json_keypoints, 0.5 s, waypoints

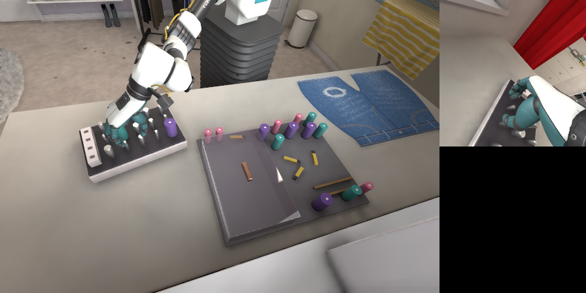R 406 -762 146, -1 -1 -100, -6 -100 2, 46, tips 15 16 124, 24 77 125, 6 77 125, -10 40 66, -22 40 59. Base. Camera 818 -798 621, -43 39 -82, 59 81 8
{"arm": {"points": [406.9, -760.7, 265.9, 407.8, -729.7, 145.4, 403.7, -795.3, 146.4], "thumb": [15.1, 16.5, 124.1], "index": [23.7, 77.1, 125.2], "middle": [6.2, 77.3, 125.4], "ring": [-9.7, 40.3, 66.0], "little": [-21.9, 39.7, 58.6]}, "base": [0.0, 0.0, 0.000]}

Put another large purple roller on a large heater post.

{"arm": {"points": [485.7, -749.2, 254.7, 473.1, -719.0, 134.7, 498.2, -779.6, 134.7], "thumb": [15.2, 16.8, 124.1], "index": [23.6, 76.8, 125.2], "middle": [6.1, 76.9, 125.4], "ring": [-9.7, 40.3, 66.4], "little": [-20.9, 38.7, 59.6]}}
